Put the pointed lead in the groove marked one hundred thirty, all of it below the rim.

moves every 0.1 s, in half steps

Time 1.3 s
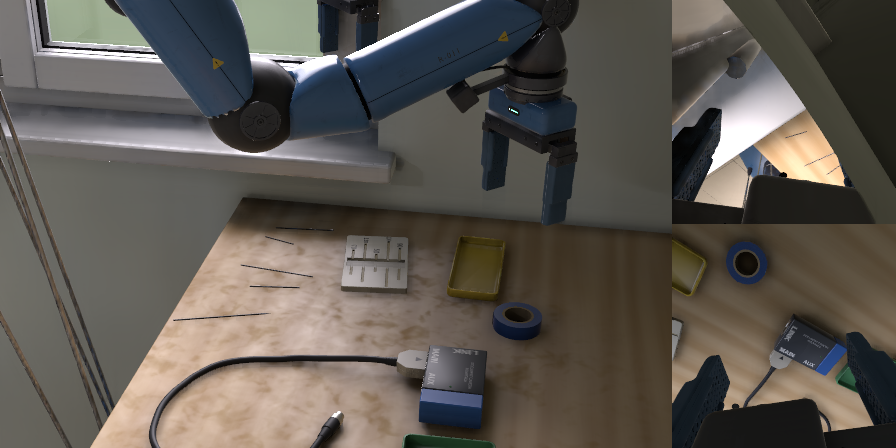C527 R557627510500600500552500415094e482591493 L506619617500600500552500415094e434584592

R500500500500500500492
R488502503
R473506507500502500484
R451512512500506500500
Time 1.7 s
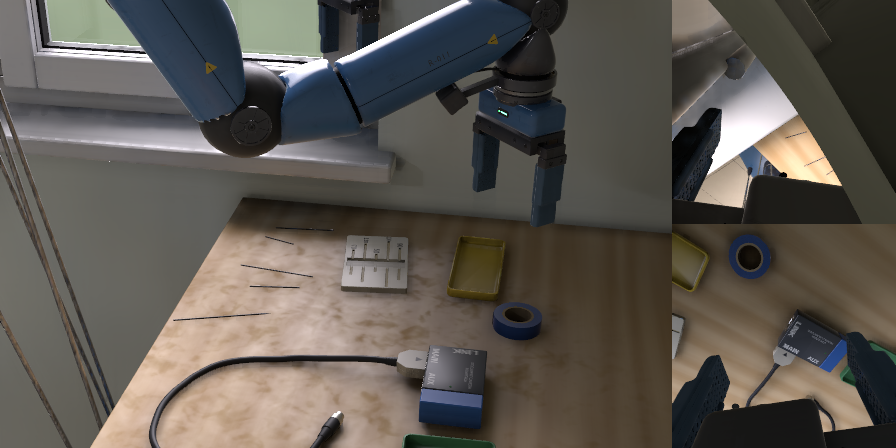C527 R553628511500600500551500414092e480592492 L507620617500600500552500415094e434584592

R435518517500508500477
R420522521500510500500
R410526523500510500492
R405528523500510500500
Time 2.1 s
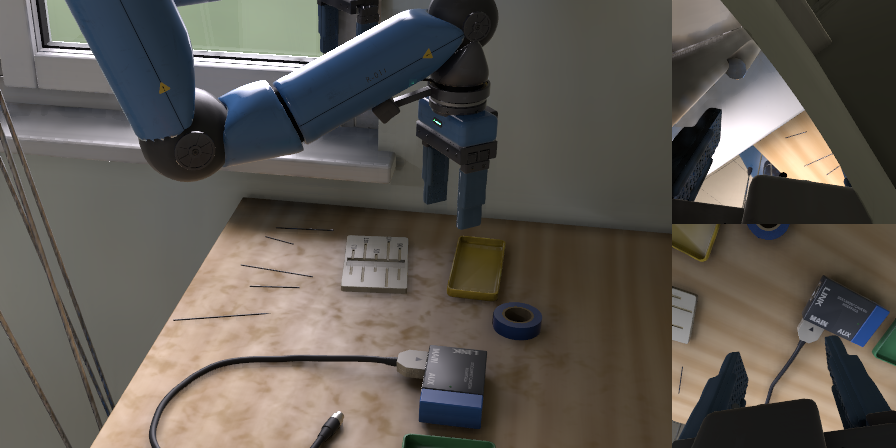C527 R535634516500600500545500411063e465598491 L506620617500600500552500415094e434584592

R404528524501510502492
R404528524500508504500
R404528524499508507493
R404528524497510508500
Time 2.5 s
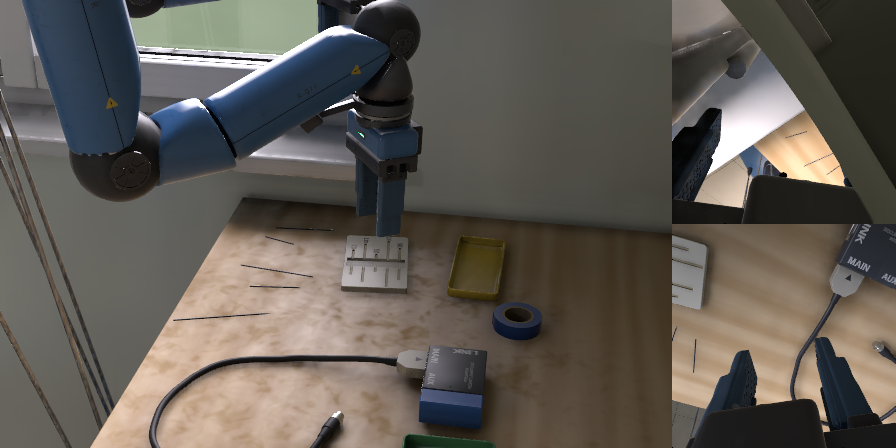C527 R513640520497600499538500408048e448602487 L506619617500600500552500415094e434584592

R404528524498510510492
R404526524498510510500
R404526524498510510492
R404528524498508512500
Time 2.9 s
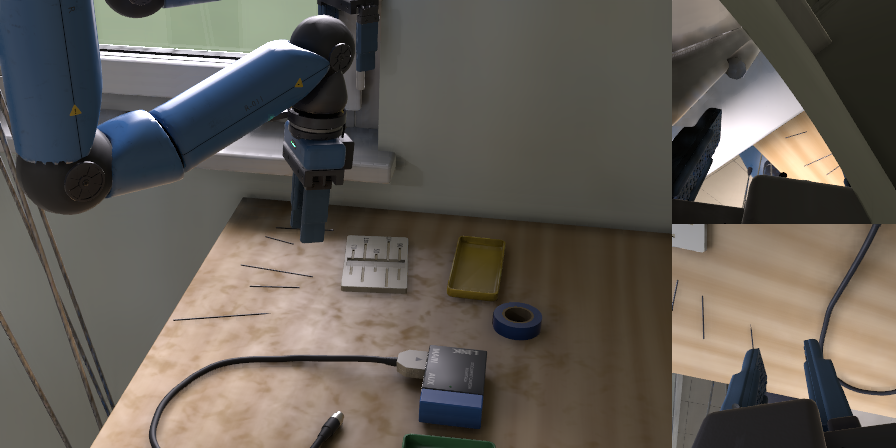C527 R491646525491599496531499405032e436603481 L506619617500600500552500415094e434584592

R402528525498508512497
R402528525498510510500
R404530524498510510500
R414540522500510511500
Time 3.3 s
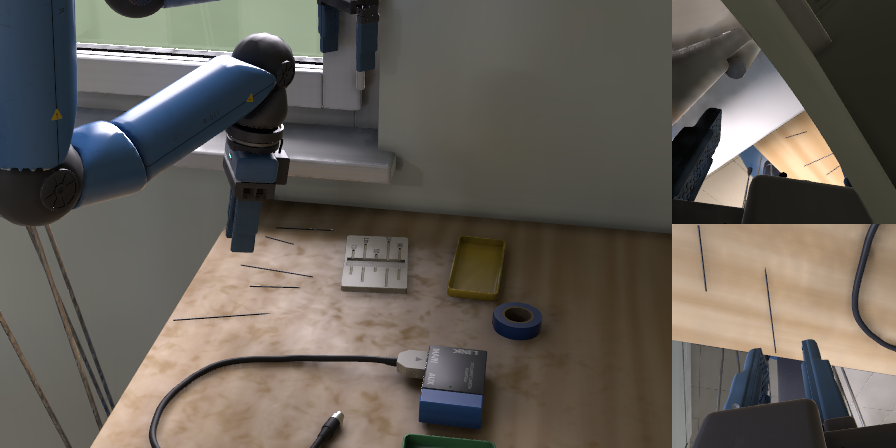C527 R470653530484599495525499403029e430602472 L506619617500600500552500415094e434584592

R427554518500510511500
R449560513498510512500
R471558508498510512500
R487548506500508511500
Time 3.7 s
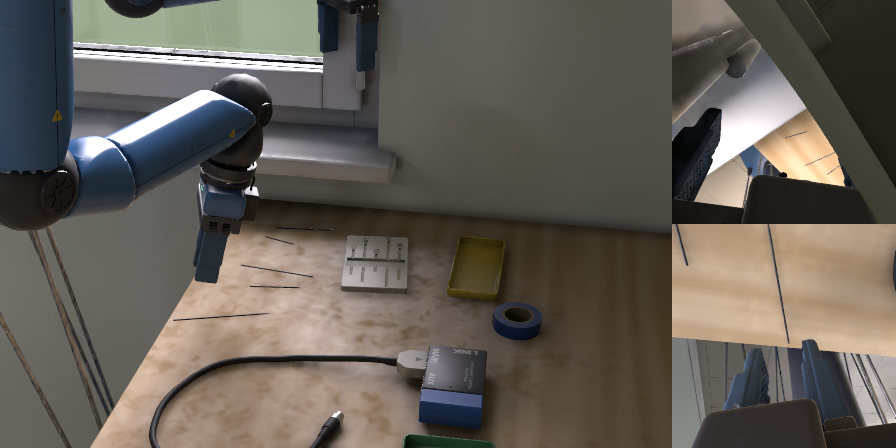C527 R460665532475597495517499402029e429601469 L506619617500600500552500415094e434584592

R497538503501506508500
R499522503
R498508501
hold
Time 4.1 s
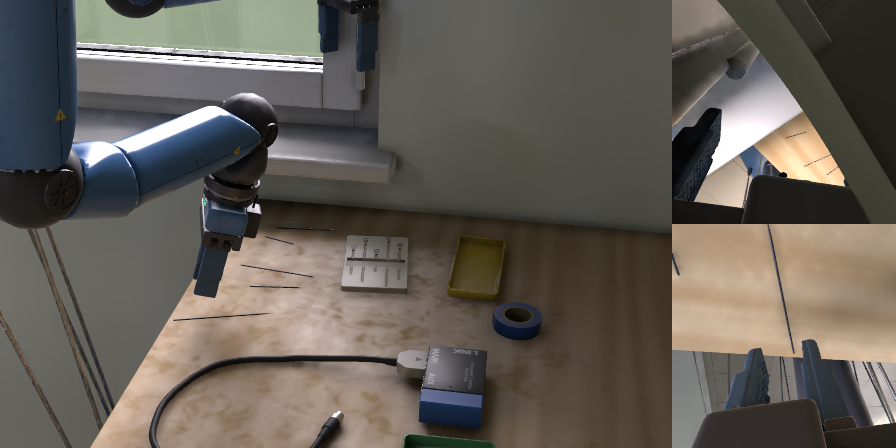C527 R460669532473596496515500401029e430602471 L507620617500600500552500415094e434584592

hold
R502500499500500500497
R504506498
R503514497
R505520496
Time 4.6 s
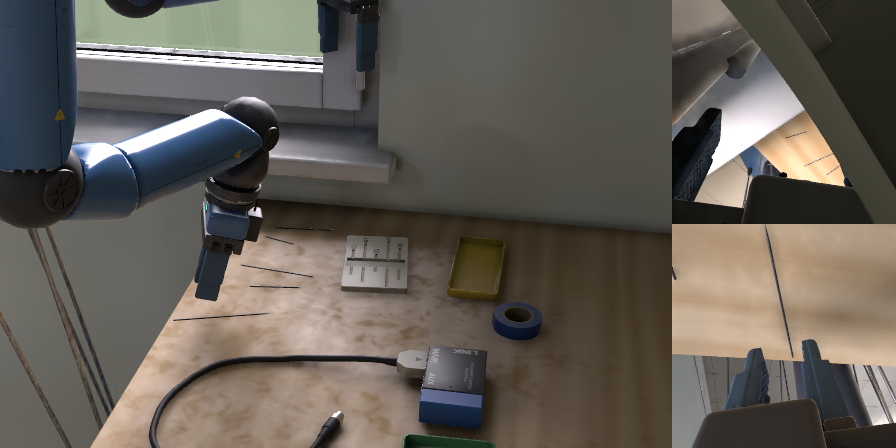C527 R460671532473596496515500401029e430602471 L506620617500600500552500415094e434584592

R505522496
R503520497500502500497
R503520497
R502518499500500500497
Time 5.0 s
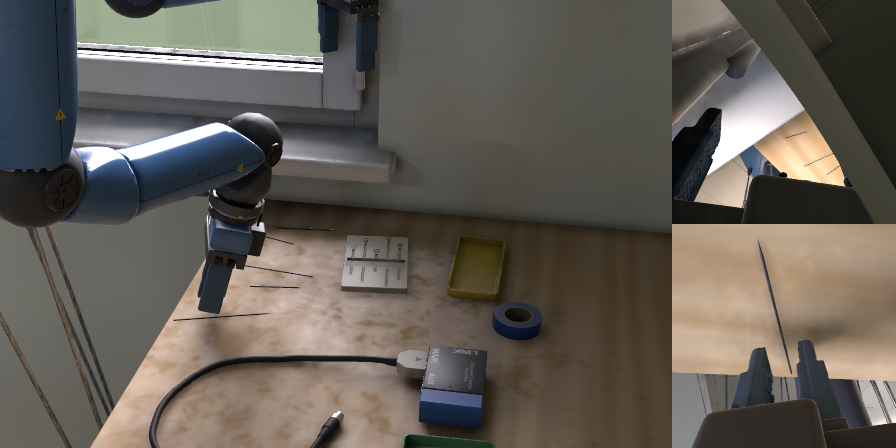C527 R461676531472596496515500401023e430602472 L506619617500600500552500415094e434584592

R502516499
R500512500500500500497
R500510500
R501508502501500497497
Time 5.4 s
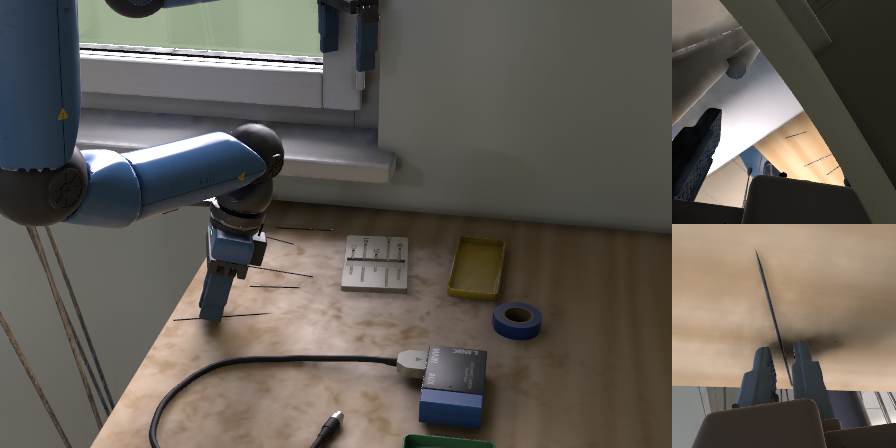C527 R461679531472596496515500401017e431602472 L507620617500600500552500415094e434584592

R500506500
R499504498500500500500
hold
hold
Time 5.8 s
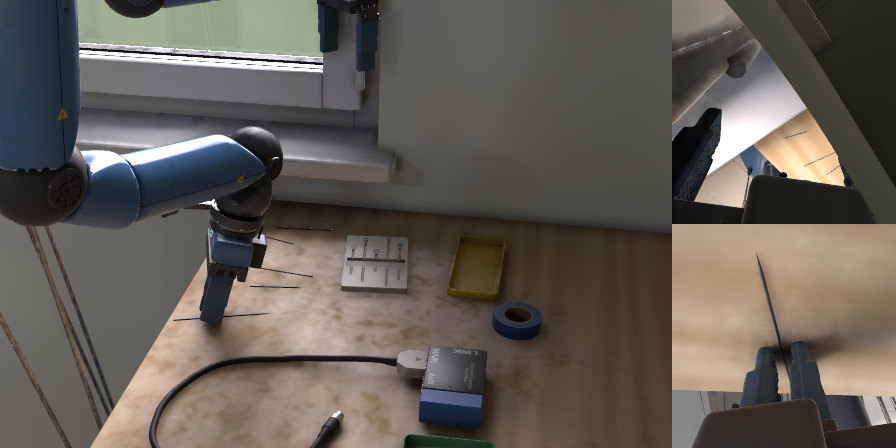C527 R462680531473596496515500401014e430602472 L506619617500600500552500415094e434584592

R500500500500500500497
hold
R500500500500500500497
hold
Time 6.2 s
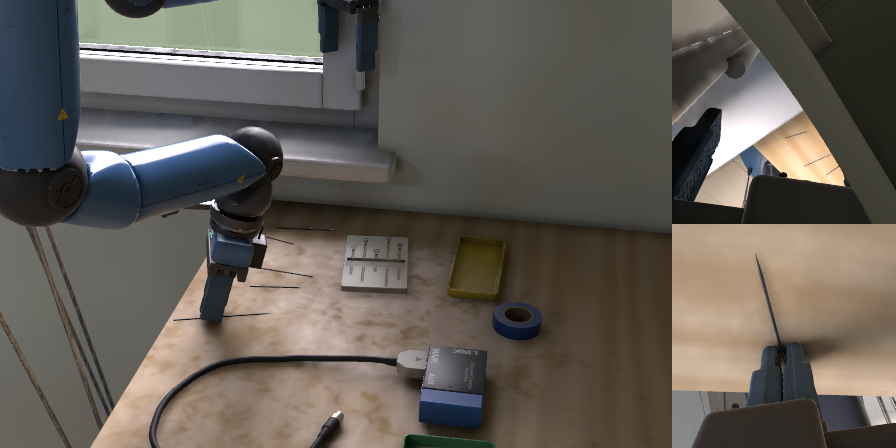C527 R462680531473596496515500401006e430602472 L507620617500600500552500415094e434584592

R500500500500500500497
hold
hold
hold
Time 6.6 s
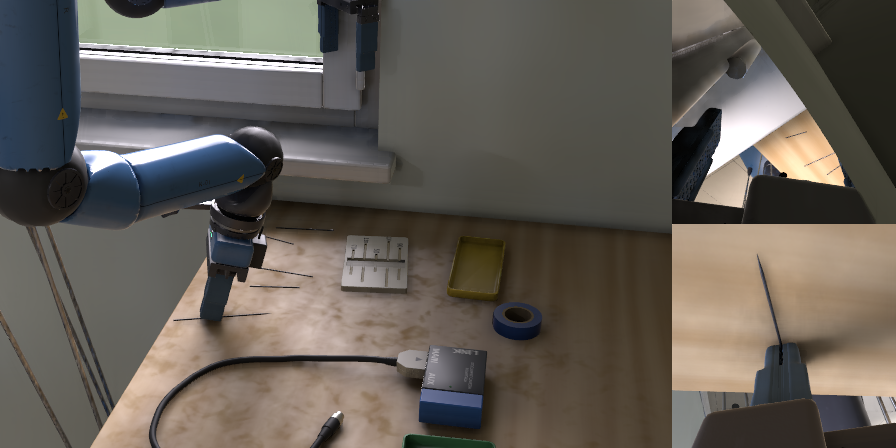C527 R462680531473596496515500401001e430602472 L506620617500600500552500415094e434584592

R500492500
R501482502500498500500
R506470504500492500500
R517464508500484500500
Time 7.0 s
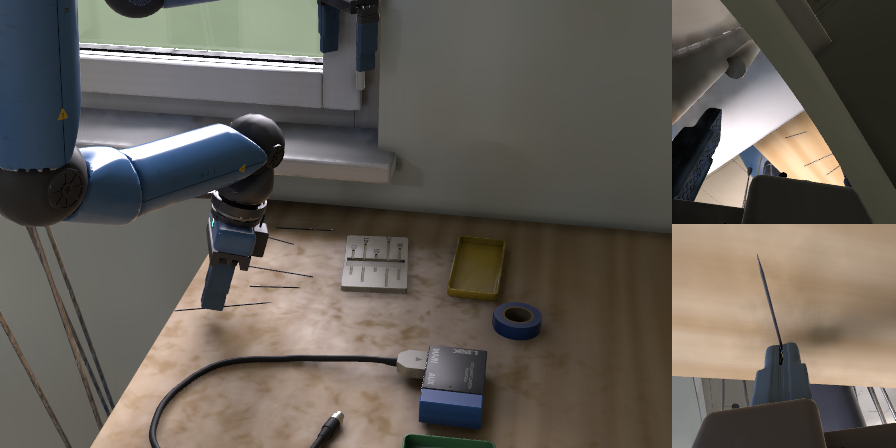C527 R463675532473596495519500402001e430602472 L506619617500600500552500415094e434584592

R532466514500476500500
R549474523500468500500
R563484530498464501500
R571492533498464501500
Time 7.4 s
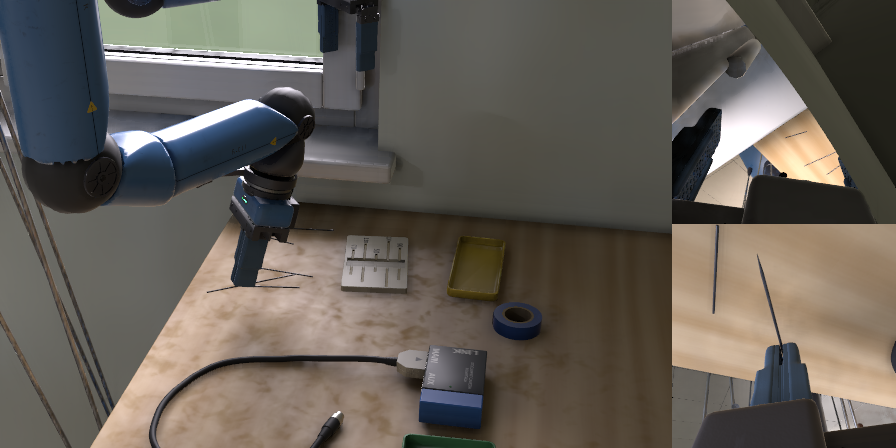C527 R474670537475596488542500409001e437603481 L506619617500600500552500415094e434584592

R574496536500464500500
R574498536500464500500
R574498536499464498500
R574498536501464497500
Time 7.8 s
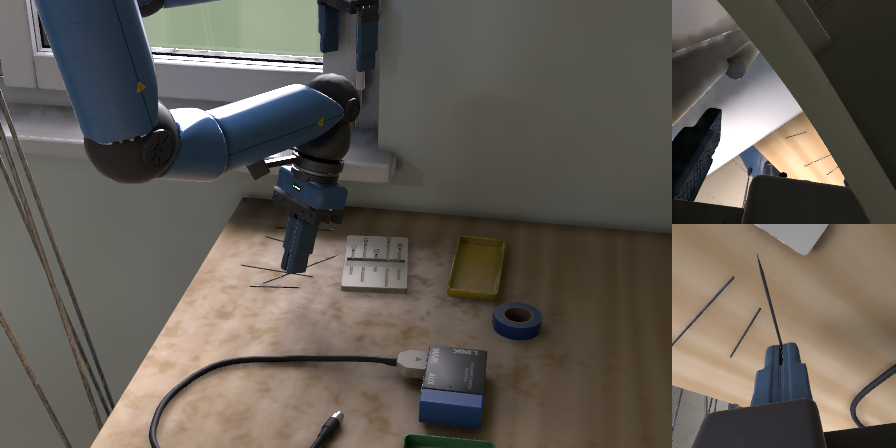C527 R490670546479596482566500424001e449601495 L507619617500600500552500415094e434584592

R574498536502464499500
R574500536500466500500
R571500535499466498500
R568498532501464497500
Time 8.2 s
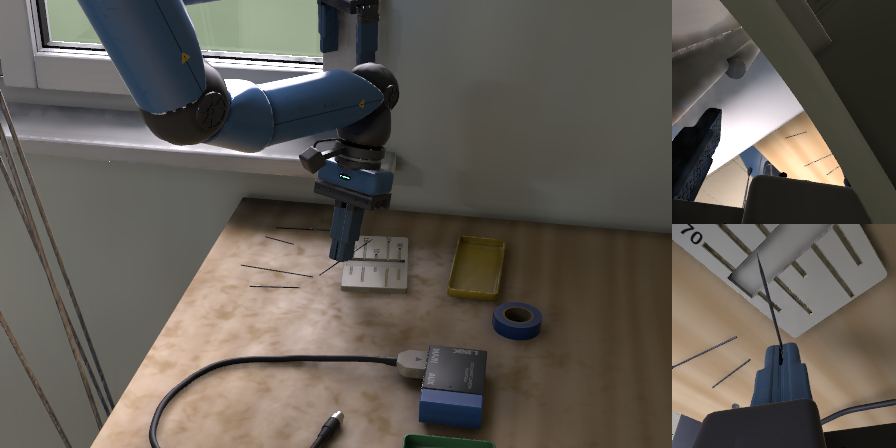C527 R506670554485596477583500445001e462595508 L507620617500600500552500415094e434584592

R559500527502464499500
R552502525500464500500
R547504523499464498500 L499498498
R541506519501466497500
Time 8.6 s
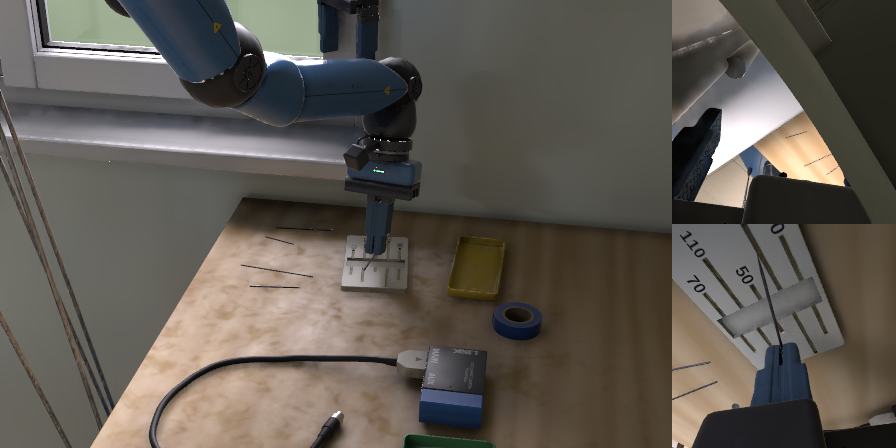C527 R518671559492596474595500470001e471588518 L507619616500600500552500415094e434584592

R532510514502466499500
R524514511500466500500
R514516507499472498500
R505514502501482497500
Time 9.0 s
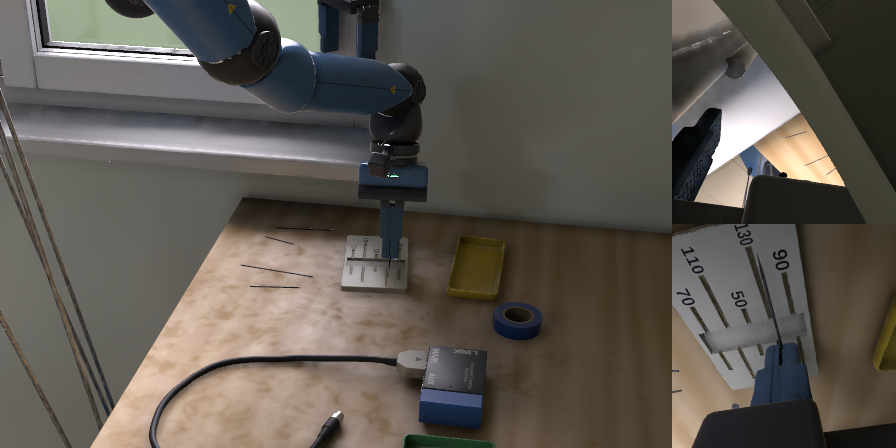C527 R522674562498596473600500492001e475583524 L507619617500600500552500415094e434584592

R500508500502492499500
hold
R500498500500500500500
hold
R500500500
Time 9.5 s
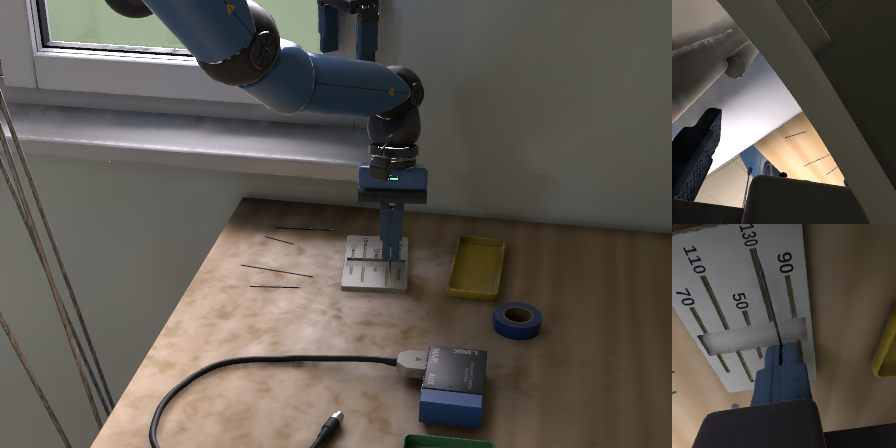C527 R522675561499596473600500494001e475584524 L507619616500600500552500415094e434584592

R497504497
R494506496
R494508496
R497508499500502500500
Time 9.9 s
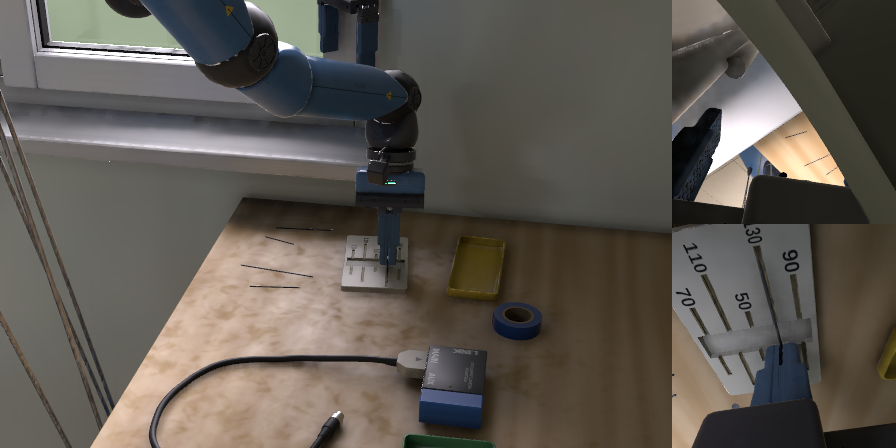C527 R521676561498596473600500494001e475584523 L507619616500600500552500415094e434584592

R499508498
R500506500
hold
R500502500
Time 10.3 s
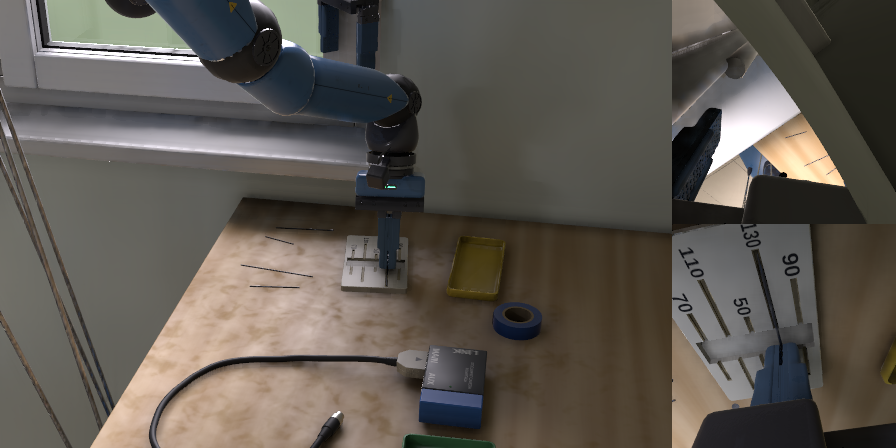C527 R521678561498596473600500493001e475583524 L507619617500600500552500415094e434584592

hold
hold
R500500500500500500511
hold
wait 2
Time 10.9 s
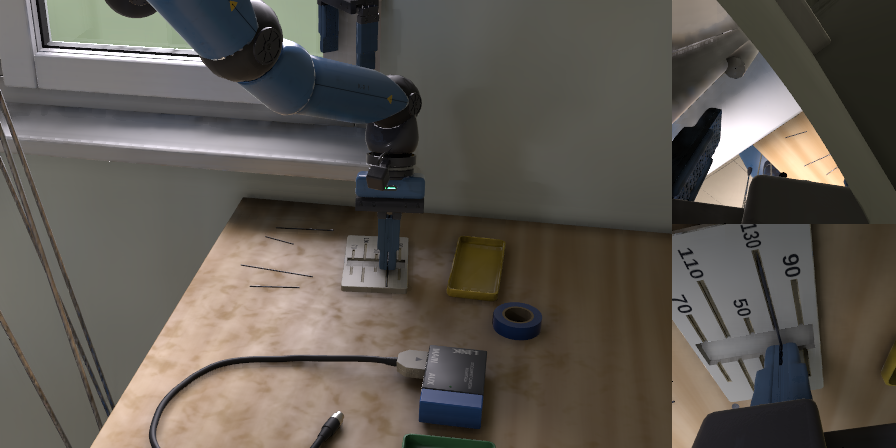C527 R521678561498596473600500493006e476583525 L507619616500600500552500415094e434584592

hold
hold
R500496500500500500510
R500486500504500500500
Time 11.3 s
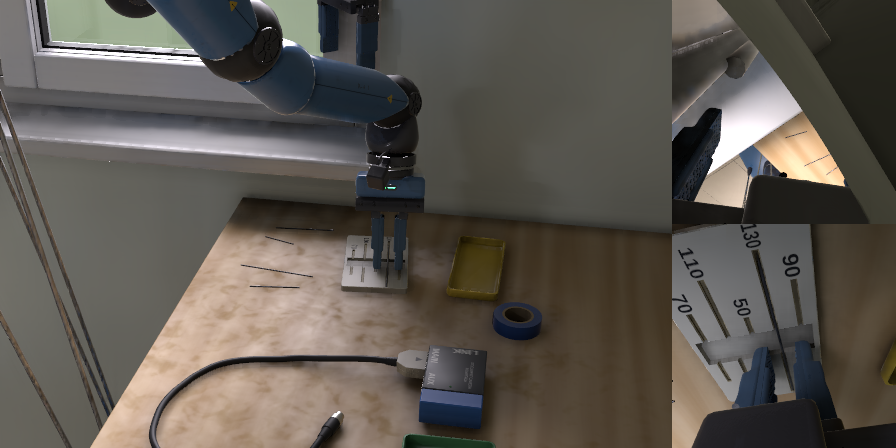C527 R521678561498596473600500493022e476583524 L507619616500600500552500415094e434584592

R500474500508500499540
R498458494514500498540
R497444488521500498540
R496442480522500499540
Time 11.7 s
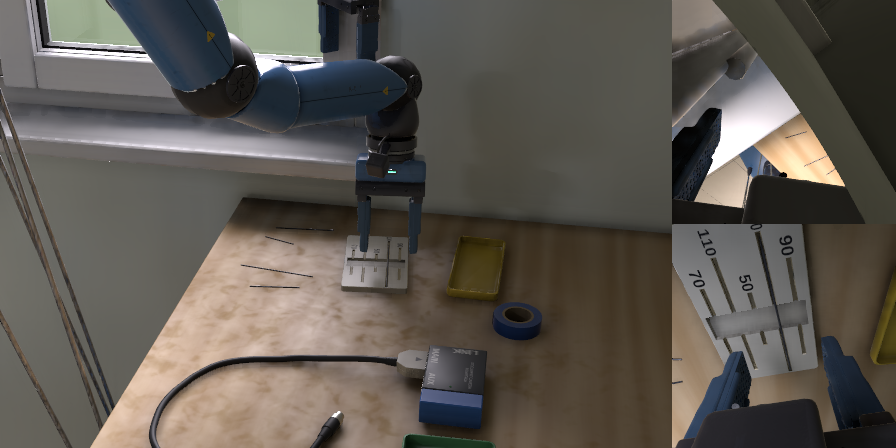C527 R521669560499599484600500493062e468592513 L507620617500600500552500415094e434584592

R495444474522500499532
R498454475521500498500
R498468481517500499500
R500484489509500501500
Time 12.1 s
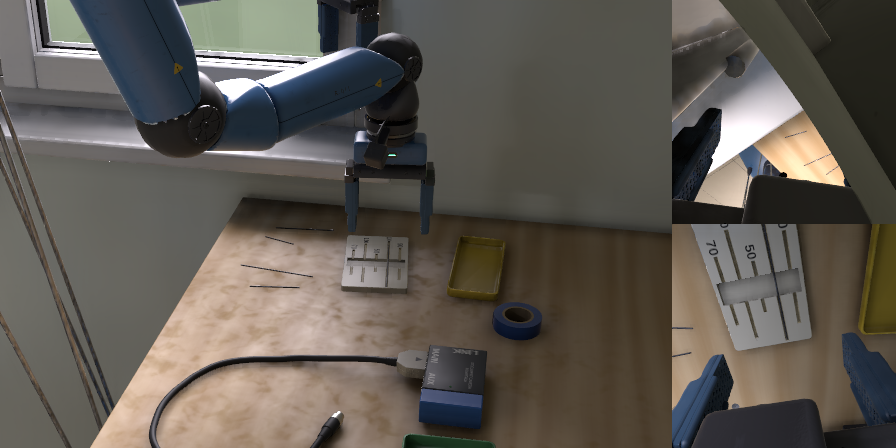C527 R521659555500600499600500493094e461597503 L506619616500600500552500415094e434584592

hold
R500500500
hold
hold
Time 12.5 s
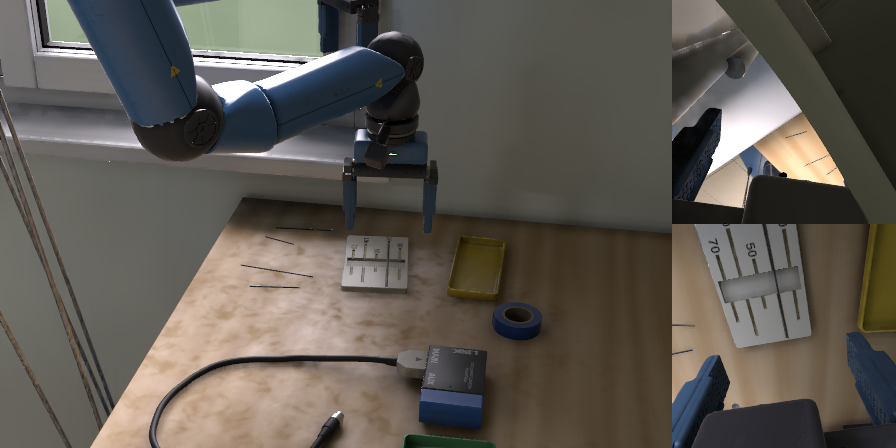C527 R521658554500600500600500493094e461597502 L507619617500600500552500415094e434584592

hold
hold
hold
hold
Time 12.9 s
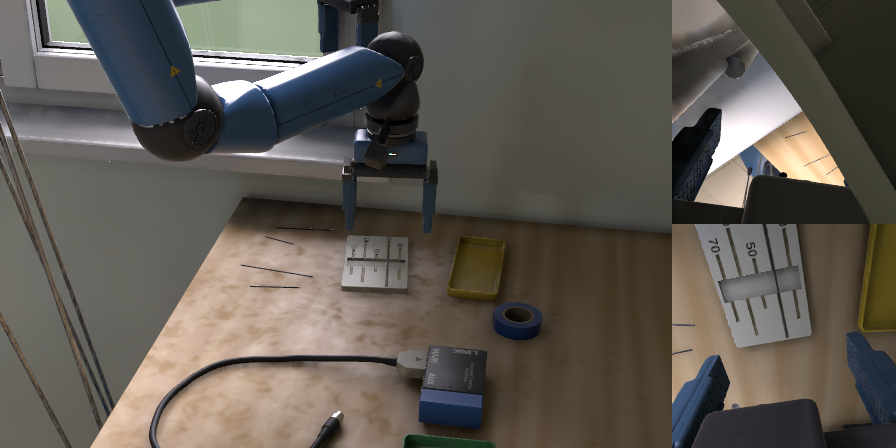C527 R521658554500600500600500493094e461597502 L507619616500600500552500415094e434584592

hold
hold
hold
hold
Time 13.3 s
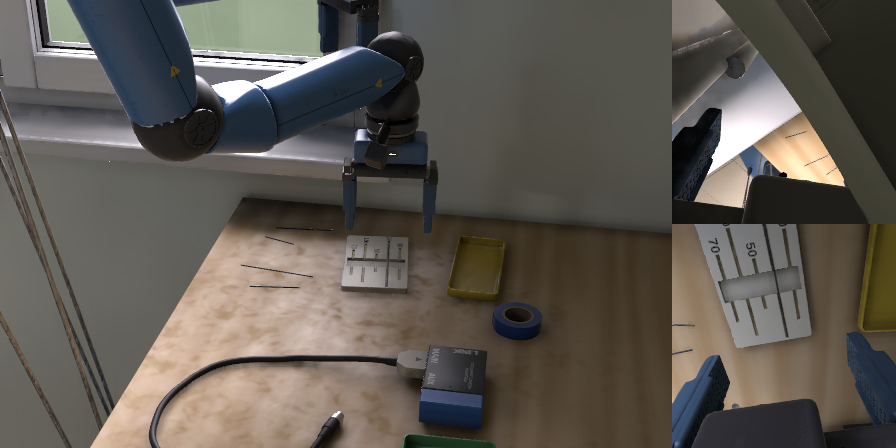C527 R521658554500600500600500493094e461597502 L507619617500600500552500415094e434584592

done
